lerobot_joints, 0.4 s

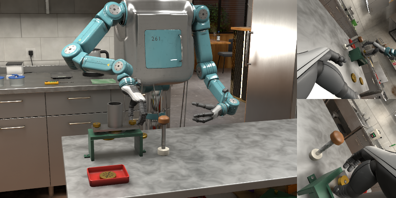R joints 28 48 -45 101 25 -54 30, 498 -292 135, 11 -14 -98, 97 24 8, 49, tips 15 14 124, 21 78 126, 5 78 125. L joints 3 8 -4 63 101 -77 -6, 326 70 97, -37 -92 13, -87 39 31, 96, tips 15 12 123, 21 -106 124, 4 -106 125. Torso joints 514. Base. Camera 1804 -781 556, -90 37 -23, 38 92 1
{"right_j1.pos": 28.0, "right_j2.pos": 48.4, "right_j3.pos": -45.2, "right_j4.pos": 100.5, "right_j5.pos": 24.5, "right_j6.pos": -53.8, "right_j7.pos": 30.0, "right_grip.pos": 51, "right_thumb_x.pos": 15.3, "right_thumb_y.pos": 13.7, "right_thumb_z.pos": 124.3, "right_index_x.pos": 20.8, "right_index_y.pos": 77.8, "right_index_z.pos": 125.5, "right_middle_x.pos": 4.5, "right_middle_y.pos": 78.0, "right_middle_z.pos": 124.8, "left_j1.pos": 2.7, "left_j2.pos": 8.4, "left_j3.pos": -3.8, "left_j4.pos": 63.0, "left_j5.pos": 100.5, "left_j6.pos": -76.6, "left_j7.pos": -6.3, "left_grip.pos": 100, "left_thumb_x.pos": 15.1, "left_thumb_y.pos": 11.9, "left_thumb_z.pos": 123.1, "left_index_x.pos": 21.2, "left_index_y.pos": -105.6, "left_index_z.pos": 124.3, "left_middle_x.pos": 4.1, "left_middle_y.pos": -106.2, "left_middle_z.pos": 125.3, "t1.pos": 513.8, "forward.pos": 0.0, "left.pos": 0.0, "turn_left.pos": 0.0}

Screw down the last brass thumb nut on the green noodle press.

{"right_j1.pos": 27.3, "right_j2.pos": 50.3, "right_j3.pos": -44.6, "right_j4.pos": 100.5, "right_j5.pos": 26.0, "right_j6.pos": -52.3, "right_j7.pos": 29.4, "right_grip.pos": 49, "right_thumb_x.pos": 15.5, "right_thumb_y.pos": 16.6, "right_thumb_z.pos": 124.3, "right_index_x.pos": 20.7, "right_index_y.pos": 77.7, "right_index_z.pos": 125.5, "right_middle_x.pos": 4.5, "right_middle_y.pos": 77.9, "right_middle_z.pos": 124.8, "left_j1.pos": 2.7, "left_j2.pos": 8.4, "left_j3.pos": -3.8, "left_j4.pos": 63.1, "left_j5.pos": 100.5, "left_j6.pos": -76.6, "left_j7.pos": -6.3, "left_grip.pos": 100, "left_thumb_x.pos": 15.1, "left_thumb_y.pos": 11.9, "left_thumb_z.pos": 123.1, "left_index_x.pos": 21.2, "left_index_y.pos": -105.6, "left_index_z.pos": 124.3, "left_middle_x.pos": 4.1, "left_middle_y.pos": -106.1, "left_middle_z.pos": 125.3, "t1.pos": 513.8, "forward.pos": 0.1, "left.pos": -0.2, "turn_left.pos": 0.0}
